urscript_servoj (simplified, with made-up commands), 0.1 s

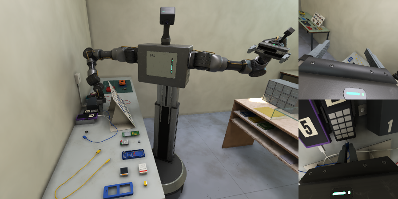R joints 77 90 -129 125 -43 -27 -10, 203 -499 53, 0 0 -100, -83 -55 0, 8. L joints 109 120 -64 126 -40 27 -65, 350 519 612, 91 -41 -11, -38 -90 20, 110. Torso joints 855. Base. Camera 1130 327 696, -84 -34 -41, -39 92 2
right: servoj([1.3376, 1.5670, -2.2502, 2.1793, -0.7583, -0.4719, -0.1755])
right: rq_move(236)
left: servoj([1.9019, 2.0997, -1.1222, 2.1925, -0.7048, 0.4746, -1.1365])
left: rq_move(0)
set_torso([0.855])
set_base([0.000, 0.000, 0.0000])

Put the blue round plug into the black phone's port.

right: servoj([1.3406, 1.5691, -2.2436, 2.1640, -0.7627, -0.4562, -0.1853])
right: rq_move(255)
left: servoj([1.9016, 2.0987, -1.1222, 2.1929, -0.7049, 0.4735, -1.1361])
